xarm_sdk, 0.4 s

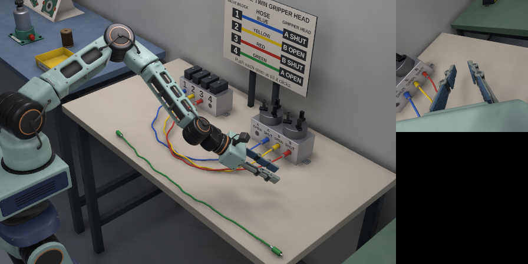R 620 -401 99, 63 -53 -56, -69 -71 -10, 36. Base. Camera -407 -1231 1156, 54 62 -57, 75 -66 0
arm.set_servo_cartesian([620.2, -401.3, 99.0, -169.9, -55.1, -52.4])
arm.set_gripper_position(224)
base.move(0.0, 0.0, 0.0)

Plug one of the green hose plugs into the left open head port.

arm.set_servo_cartesian([566.2, -437.4, 97.0, -170.8, -55.2, -68.7])
base.move(-0.1, 0.0, 0.0)
